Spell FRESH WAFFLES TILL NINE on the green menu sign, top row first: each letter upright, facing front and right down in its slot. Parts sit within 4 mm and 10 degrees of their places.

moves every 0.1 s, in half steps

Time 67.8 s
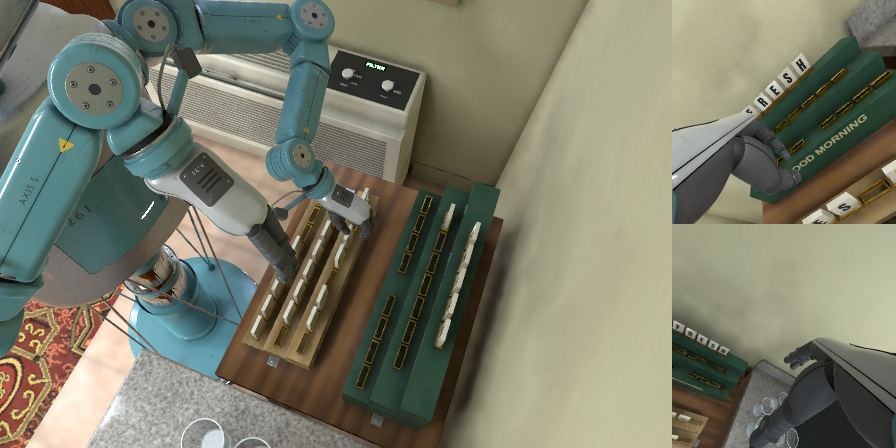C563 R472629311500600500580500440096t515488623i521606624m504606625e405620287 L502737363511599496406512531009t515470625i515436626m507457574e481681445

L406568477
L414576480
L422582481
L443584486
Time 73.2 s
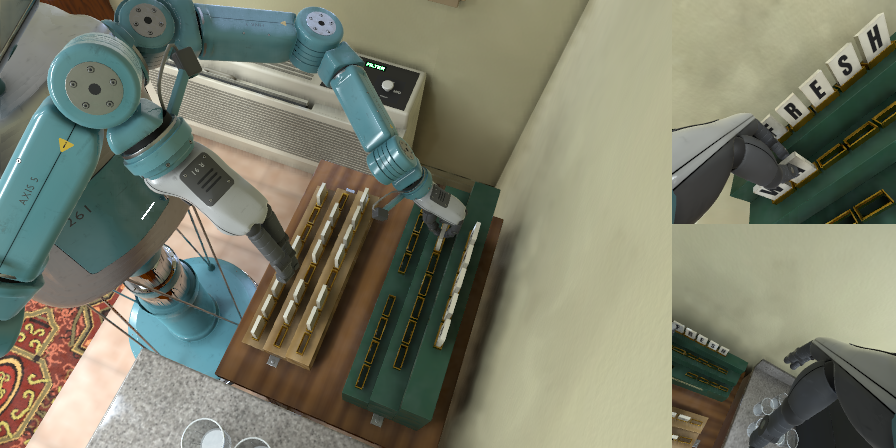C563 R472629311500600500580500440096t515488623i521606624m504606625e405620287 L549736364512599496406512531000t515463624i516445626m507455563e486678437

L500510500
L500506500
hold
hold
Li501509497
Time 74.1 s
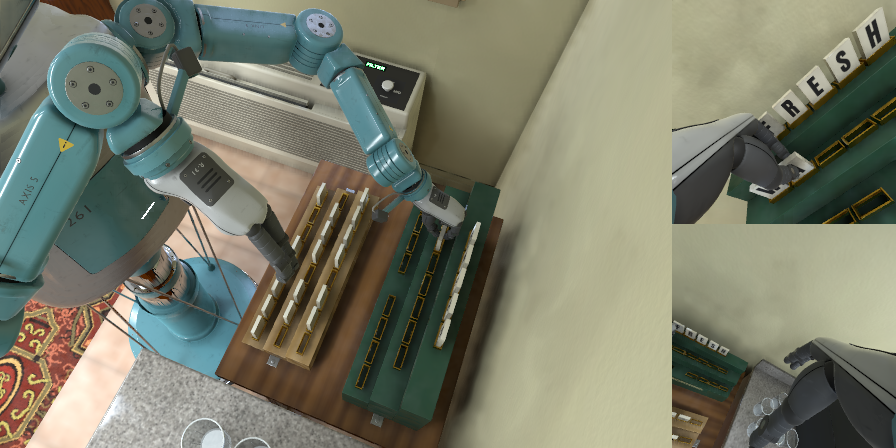C563 R472629311500600500580500440096t515488623i521606624m504606625e405620287 L549738364512599496406512531000t515464624i516443626m507455563e486679436

L500494500t500502500i499498500
L500486500t500504500i499496500
L500478500t500505500i499494500m500501505
L496460499m500501504
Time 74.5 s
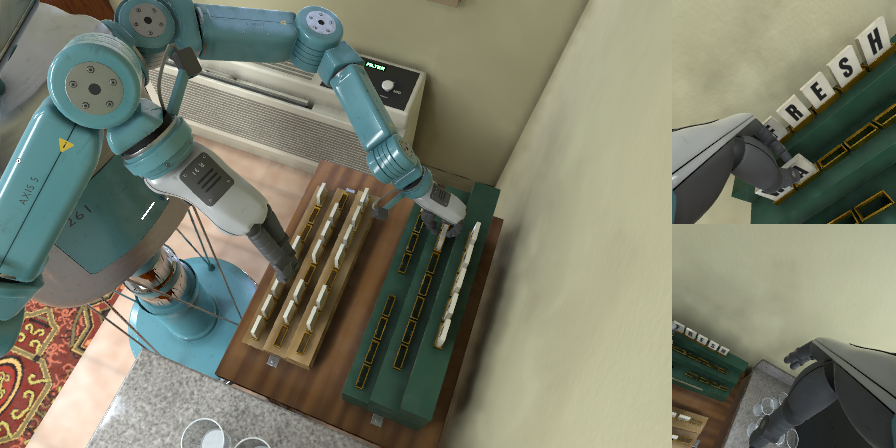C563 R472629311500600500580500440096t515488623i521606624m504606625e405620287 L549735364512599496406512531006t515468624i515439626m507456564e486678437

L488446498t500502500m500501508
L460444490
L429454482m499499504
L404476478m499500502e498492512
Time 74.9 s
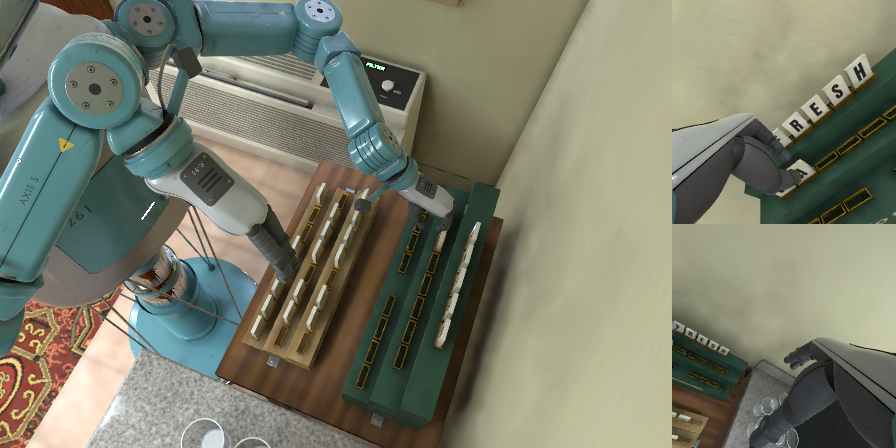C563 R472629311500600500580500440096t515488623i521606624m504606625e405620287 L539724361512599496406513531009t515470624i515436626m506456572e486674440

L391500476m500500502
L389518474m500500502
L389532472
L391540474
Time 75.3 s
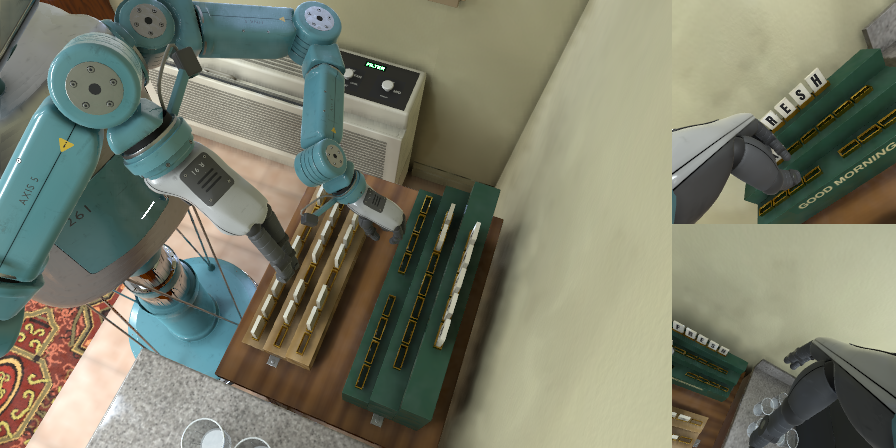C563 R472629311500600500580500440096t515488623i521606624m504606625e405620287 L516728356512599496406513531009t515470624i515436626m506456574e485677440

L393544473
L397550475
L399556476e488546459
L403562476
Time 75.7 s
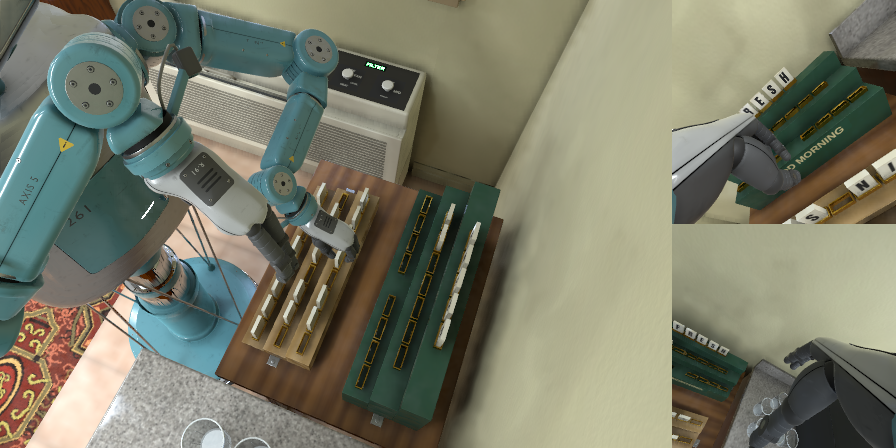C563 R472629311500600500580500440096t515488623i521606624m504606625e405620287 L497737351512599496406513531009t515470624i515436626m506456574e483687433

L408566477
L414576480
L423582483
L441584486e467546470
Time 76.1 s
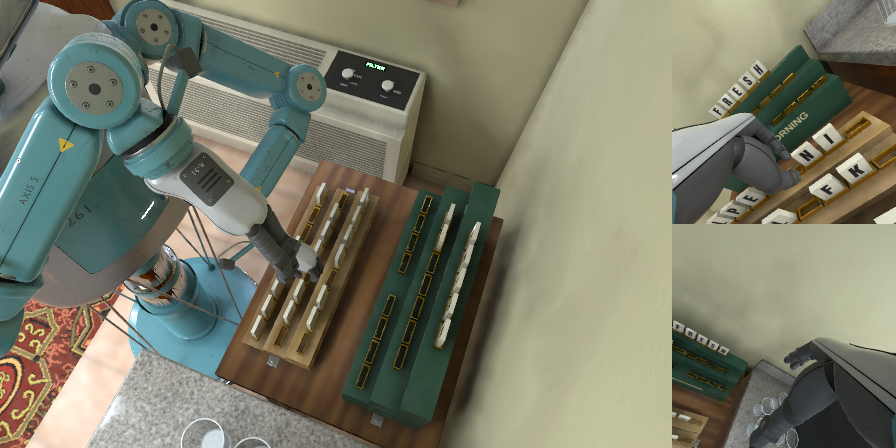C563 R472629311500600500580500440096t515488623i521606624m504606625e405620287 L477755346512599496406512531009t515470624i515436626m506456574e476699425

L462580491
L483566494
L494550499
L500528500
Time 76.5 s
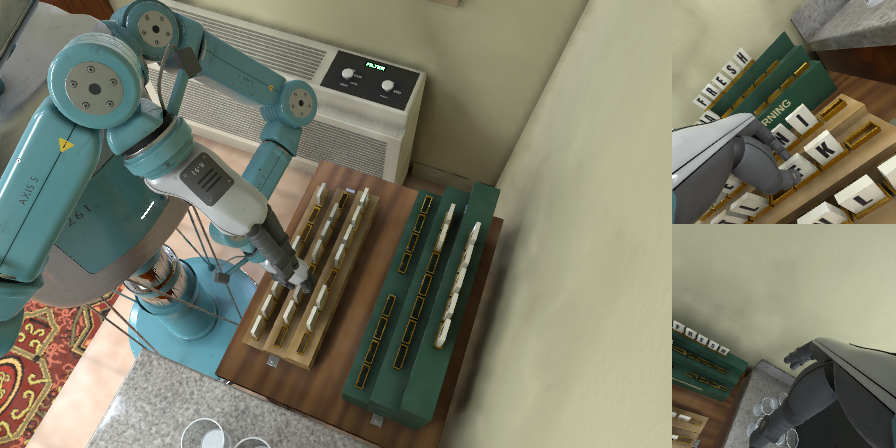C563 R472629311500600500580500440096t515488623i521606624m504606625e405620287 L474767346512599496406512531009t515470624i515436626m506456574e471705422

L500510500
hold
hold
Lt500495500i501507500
hold
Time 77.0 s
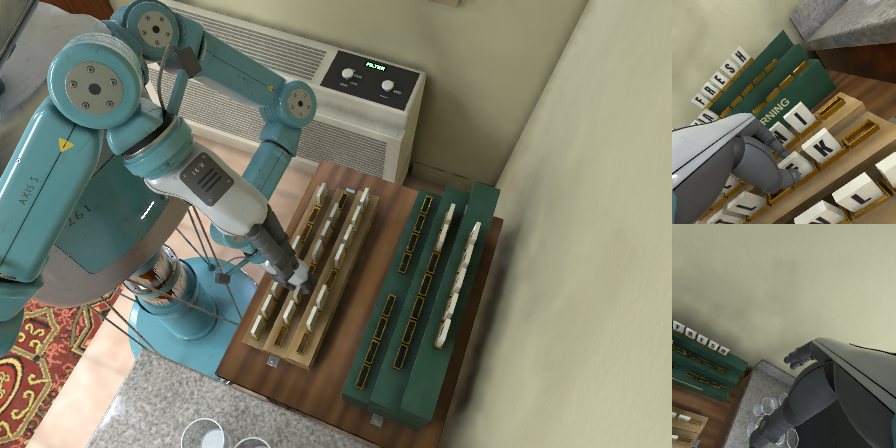C563 R472629311500600500580500440096t515488623i521606624m504606625e405620287 L474768346512599496406512531005t515468625i516440626m506456574e471706422

Lt500495500i501508499
Lt500495500i501508499
Lt500495500
Lt500497499i500503499
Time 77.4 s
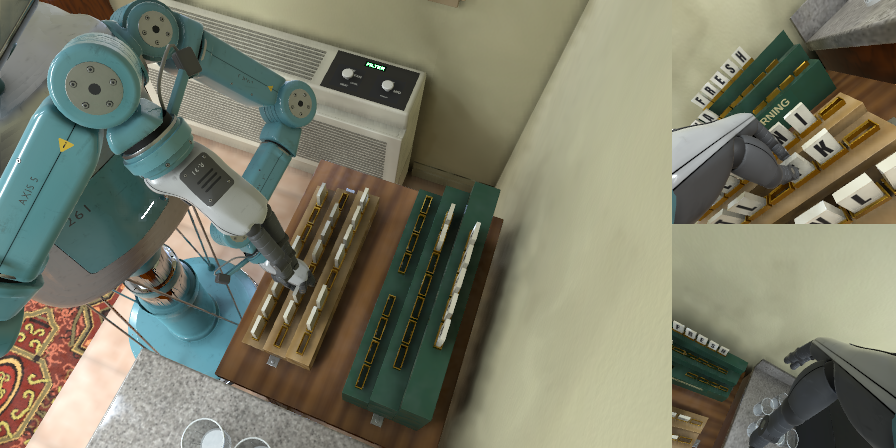C563 R472629311500600500580500440096t515488623i521606624m504606625e405620287 L474768346512599496406512531000t515465625i516445626m506456574e471706422

Lt501493497i501507497m500500498
Lt501489496i502510496m500500497
L500492500i502510496m500500497
L500476500i502511496m500500497
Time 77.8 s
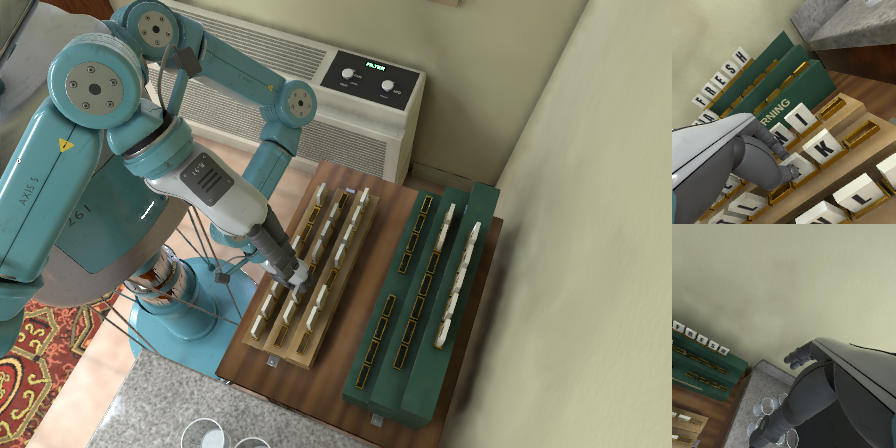C563 R472629311500600500580500440096t515488623i521606624m504606625e405620287 L474767346512599496406512531000t515464624i517446625m506456571e471706422

L504452499m500500497
L508430501t501489496m500500497e525474502
L523416503e531464506
L541408502m500500497e534456511
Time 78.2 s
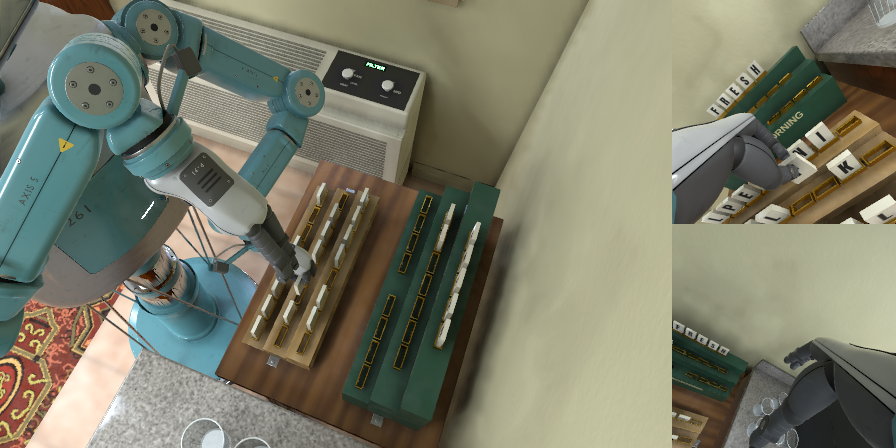C563 R472629311500600500580500440096t515488623i521606624m504606625e405620287 L477752346512599496406512531000t515464624i517446625m506456567e476701423

L559408505e535450517
L574418507t501489497m500500497e534446523
L588432507e530446528
L598444508m500499498
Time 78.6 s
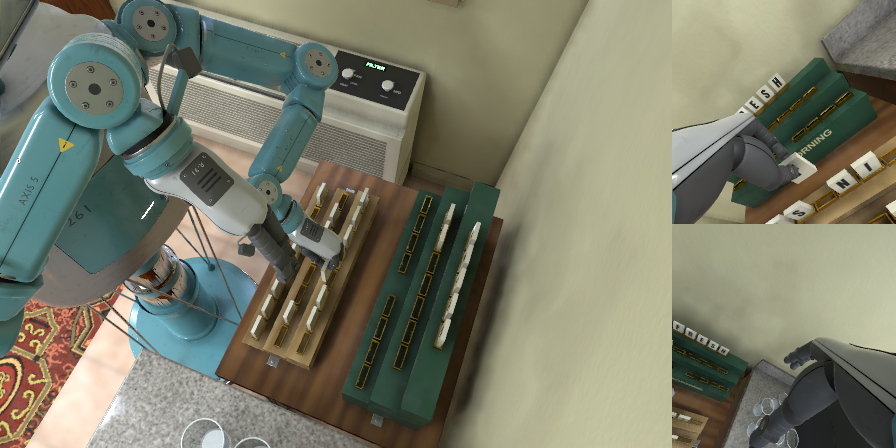C563 R472629311500600500580500440096t515488623i521606624m504606625e405620287 L493735347512599496406512531000t515464624i517446625m506456564e482690427

L604456509
L607466511
L611476510
L613484510
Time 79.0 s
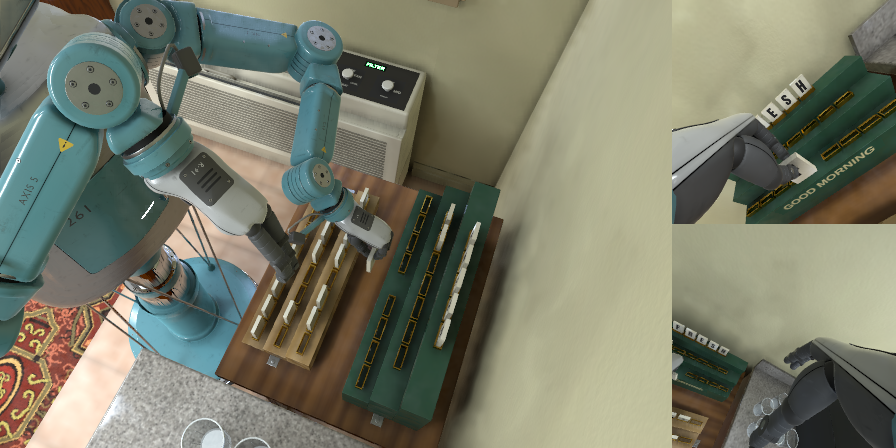C563 R472629311500600500580500440096t515488623i521606624m504606625e405620287 L516729349511599496406512531000t515464624i517446626m506455563e485682432

L613494510e508476503
L613500510
L602508509
L584514508
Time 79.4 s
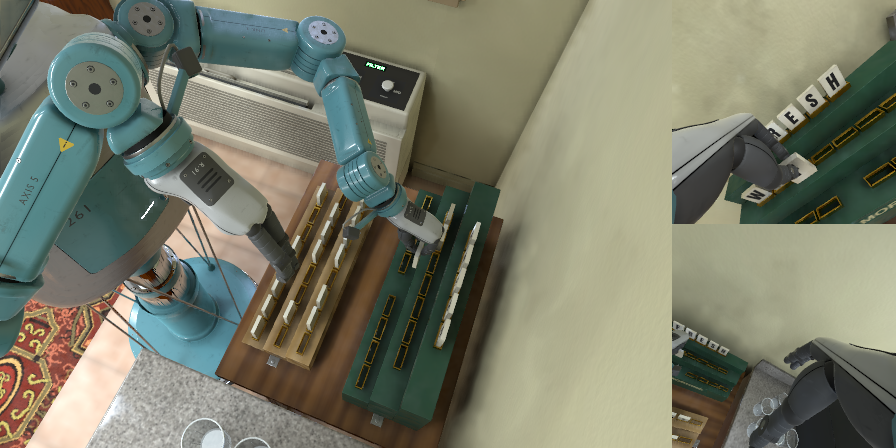C563 R472629311500600500580500440096t515488623i521606624m504606625e405620287 L538729351511599496406512531000t515464624i517446626m506455563e487678431

L559518505
L533522501
L514520500
hold
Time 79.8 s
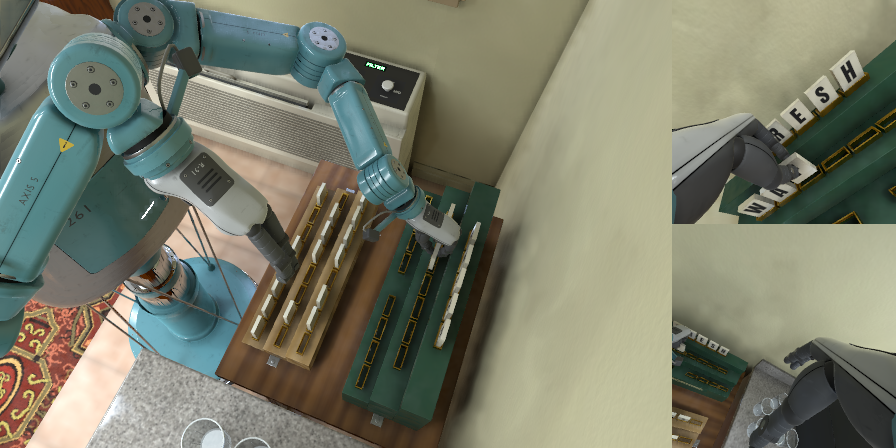C563 R472629311500600500580500440096t515488623i521606624m504606625e405620287 L545733352511599496406512531000t515464624i517446626m506455563e487679429

hold
L498500500
hold
hold
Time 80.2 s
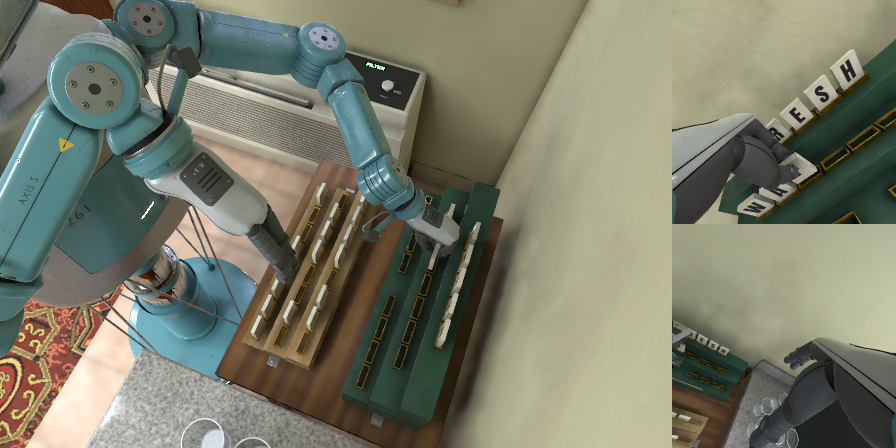C563 R472629311500600500580500440096t515488623i521606624m504606625e405620287 L545733352512599496406512531000t515464624i517446626m506455563e487680429

L502504500500500502500
L502508500
L502510498500500502500
L500512500
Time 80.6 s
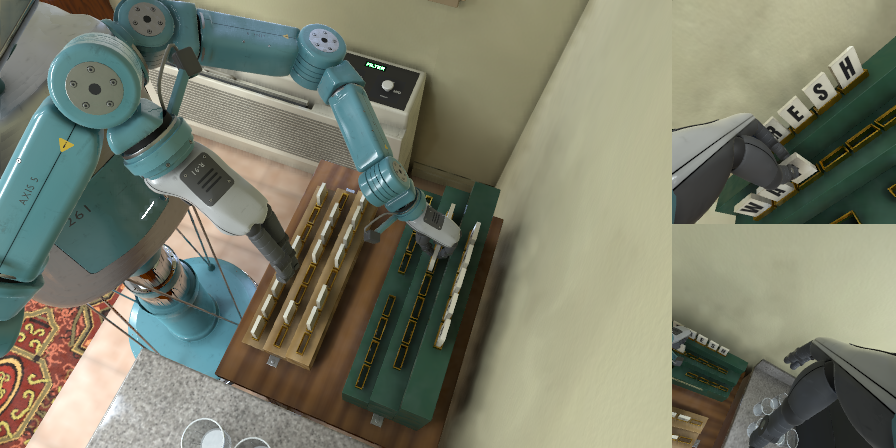C563 R472629311500600500580500440096t515488623i521606624m504606625e405620287 L545735352510599496406511531000t515464624i517446626m506455563e487680428

L500512500
L500512500
L500512500t502489496m500500499
L500510500
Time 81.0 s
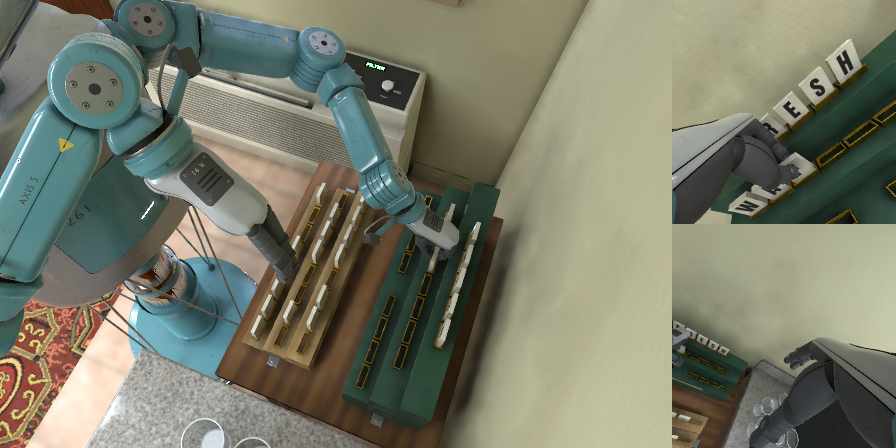C563 R472629311500600500580500440096t515488623i521606624m504606625e405620287 L545737352510599496406511531000t515464624i517446626m506455563e487681427

L500506500
hold
hold
Lt501490497i501509496
L500502500t501496499i501504499
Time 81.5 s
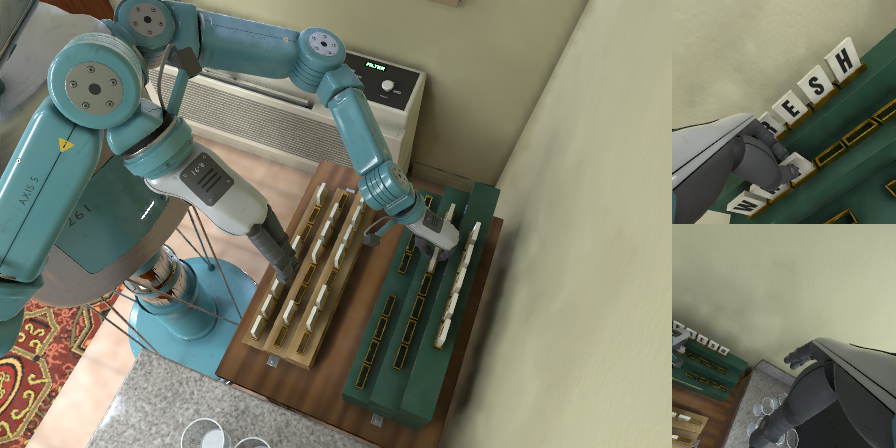C563 R472629311500600500580500440096t515488623i521606624m504606625e405620287 L545738352510599496406511531000t516464624i516446625m506455563e487681427

Lt500501500i501500500
L500498500t500501500i500499500
L500496500t500502500i499499500
L500494500t500502500i499498500
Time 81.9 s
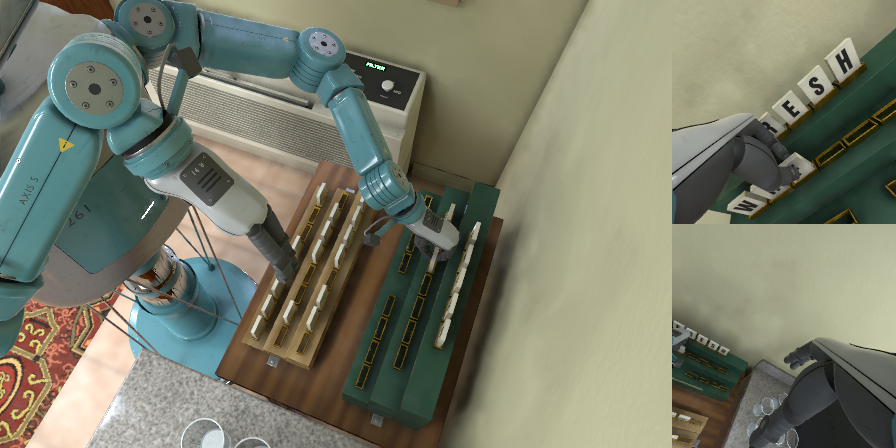C563 R472629311500600500580500440096t515488623i521606624m504606625e405620287 L545738352510599496406511531002t515466624i516444626m506455563e487681427

L500488500t500504500i499496500
L498478500t500505500i499493500m500501505
L496460499t500503500m500501504
L488446498t500501500m500501507e507474509
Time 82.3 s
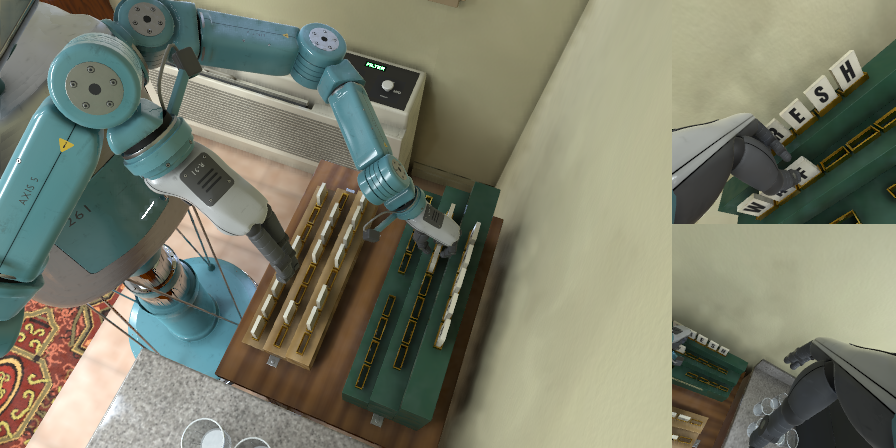C563 R472629311500600500580500440096t515488623i521606624m504606625e405620287 L545733352510599496406511531008t515470624i515438626m506456566e487680428

L460444490m500500504
L431454482m500499504
L407472475m500500502
L395488471m500500502
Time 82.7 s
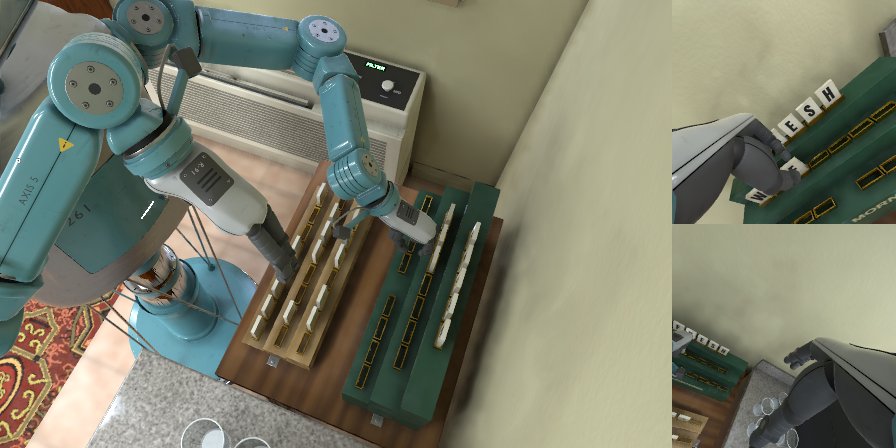C563 R472629311500600500580500440096t515488623i521606624m504606625e405620287 L529723348511599496406511531009t515470624i515437626m506456571e488677430

L388506470m500500502
L390516470502500500500m500500502e498520474
L390524470
L393526471500500500500m500500501
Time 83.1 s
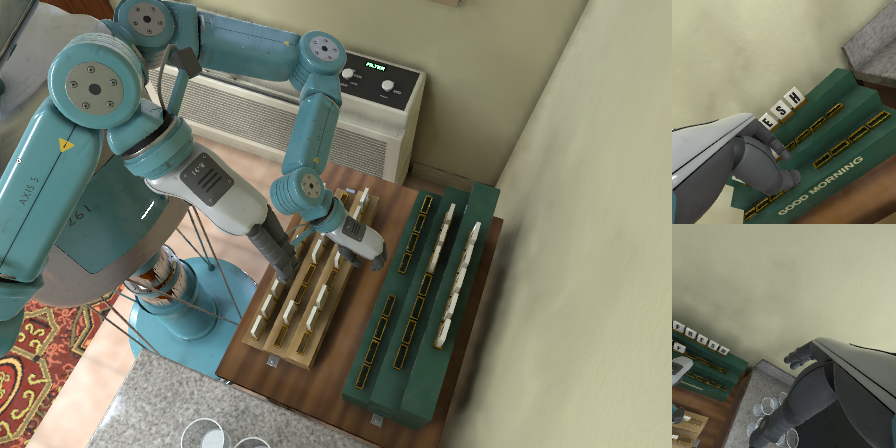C563 R472629311500600500580500440096t515488623i521606624m504606625e405620287 L506726341511599496406512531009t515470624i515437626m506456573e487681425

L393534471
L395538473
L397544473
L399548472e471546444
